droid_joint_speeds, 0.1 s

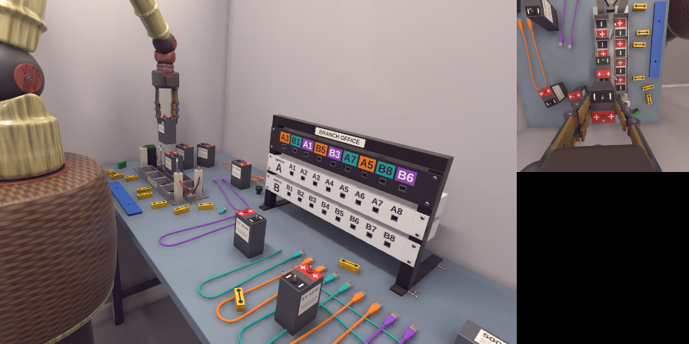R joints -28 19 23 88 0 50 128, 563 280 229, 1 0 -100, -98 18 -1, 46. Torso joints 312. Base. Camera -89 -748 440, 73 60 -33, 65 -75 9

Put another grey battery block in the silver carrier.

[-0.02, 0.11, 0.11, 0.03, 0.00, -0.25, 0.01, 0.75, 0.000, 0.000, 0.000, 0.00]
